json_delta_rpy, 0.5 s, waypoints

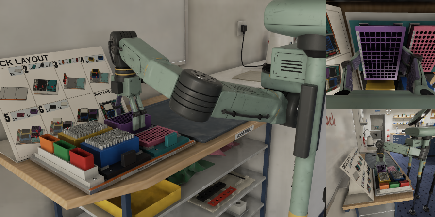R 612 253 55, 0 0 -100, -100 -1 0, 84. Base. Camera -168 905 403, 66 -69 -29, -73 -69 -2

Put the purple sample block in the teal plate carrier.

{"arm": {"position": {"x": -0.1, "y": 0.0, "z": -1.5}, "grip": 0.83}}
